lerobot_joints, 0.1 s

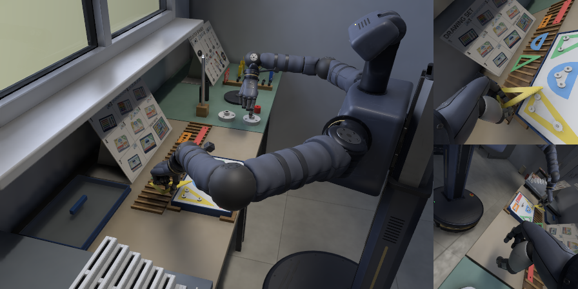R joints 79 54 -77 78 120 -89 -86, 520 -281 112, 0 0 -100, -34 94 0, 22, tips 15 21 124, 15 72 126, 6 43 74, -10 40 66, -22 39 60. L joints 105 66 -123 112 60 -38 45, 545 289 68, 4 0 -100, -96 28 -4, 2, tips 15 -34 125, 16 -59 125, 7 -44 67, -9 -40 59, -21 -37 55. Torso joints 555. Base. Camera -28 1054 816, 40 -75 -52, -87 -49 3
{"right_j1.pos": 78.6, "right_j2.pos": 53.8, "right_j3.pos": -77.1, "right_j4.pos": 78.3, "right_j5.pos": 119.7, "right_j6.pos": -89.4, "right_j7.pos": -85.5, "right_grip.pos": 22, "right_thumb_x.pos": 14.8, "right_thumb_y.pos": 21.4, "right_thumb_z.pos": 124.3, "right_index_x.pos": 15.0, "right_index_y.pos": 72.5, "right_index_z.pos": 125.7, "right_middle_x.pos": 6.1, "right_middle_y.pos": 43.4, "right_middle_z.pos": 74.0, "right_ring_x.pos": -9.8, "right_ring_y.pos": 40.2, "right_ring_z.pos": 66.2, "right_little_x.pos": -21.7, "right_little_y.pos": 38.7, "right_little_z.pos": 59.9, "left_j1.pos": 105.2, "left_j2.pos": 66.2, "left_j3.pos": -122.6, "left_j4.pos": 111.5, "left_j5.pos": 60.0, "left_j6.pos": -38.4, "left_j7.pos": 45.3, "left_grip.pos": 3, "left_thumb_x.pos": 14.9, "left_thumb_y.pos": -34.1, "left_thumb_z.pos": 124.5, "left_index_x.pos": 15.8, "left_index_y.pos": -58.6, "left_index_z.pos": 124.7, "left_middle_x.pos": 6.6, "left_middle_y.pos": -44.3, "left_middle_z.pos": 66.9, "left_ring_x.pos": -9.3, "left_ring_y.pos": -39.6, "left_ring_z.pos": 59.3, "left_little_x.pos": -20.9, "left_little_y.pos": -37.0, "left_little_z.pos": 55.4, "t1.pos": 554.7, "forward.pos": 0.0, "left.pos": 0.0, "turn_left.pos": 0.0}

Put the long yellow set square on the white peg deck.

{"right_j1.pos": 78.5, "right_j2.pos": 53.8, "right_j3.pos": -77.2, "right_j4.pos": 78.3, "right_j5.pos": 119.7, "right_j6.pos": -89.3, "right_j7.pos": -85.6, "right_grip.pos": 22, "right_thumb_x.pos": 14.7, "right_thumb_y.pos": 21.0, "right_thumb_z.pos": 124.3, "right_index_x.pos": 14.9, "right_index_y.pos": 71.9, "right_index_z.pos": 125.7, "right_middle_x.pos": 6.0, "right_middle_y.pos": 43.6, "right_middle_z.pos": 74.1, "right_ring_x.pos": -9.9, "right_ring_y.pos": 40.9, "right_ring_z.pos": 65.5, "right_little_x.pos": -21.5, "right_little_y.pos": 39.1, "right_little_z.pos": 59.3, "left_j1.pos": 104.7, "left_j2.pos": 68.4, "left_j3.pos": -121.4, "left_j4.pos": 110.1, "left_j5.pos": 76.0, "left_j6.pos": -33.7, "left_j7.pos": 19.2, "left_grip.pos": 0, "left_thumb_x.pos": 15.7, "left_thumb_y.pos": -39.7, "left_thumb_z.pos": 123.2, "left_index_x.pos": 16.5, "left_index_y.pos": -52.9, "left_index_z.pos": 122.9, "left_middle_x.pos": 6.5, "left_middle_y.pos": -44.2, "left_middle_z.pos": 66.5, "left_ring_x.pos": -9.4, "left_ring_y.pos": -39.7, "left_ring_z.pos": 58.9, "left_little_x.pos": -20.5, "left_little_y.pos": -37.0, "left_little_z.pos": 55.7, "t1.pos": 555.5, "forward.pos": 0.0, "left.pos": 0.0, "turn_left.pos": 0.0}
